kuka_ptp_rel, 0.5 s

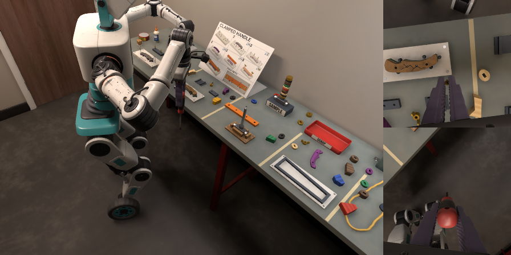R joints 116 72 -84 125 -64 110 -96, 315 -299 250, 0 0 -100, -42 -91 0, 33. L joints 92 40 -92 108 91 -88 -83, 432 155 89, 0 -1 -100, -49 87 -1, 8. Torso joints 322. Base. Camera 155 -1097 889, 19 69 -70, 98 -21 5

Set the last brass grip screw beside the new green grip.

R: PTP_REL {A1 -0.24, A2 0.17, A3 -0.17, A4 0.25, A5 -0.29, A6 -0.29, A7 -0.06}
R: GRIP(0.0)
L: PTP_REL {A1 -0.84, A2 20.57, A3 -0.17, A4 6.35, A5 -1.17, A6 0.16, A7 -14.18}
L: GRIP(5.6)
SET_torso({t1 2.3})
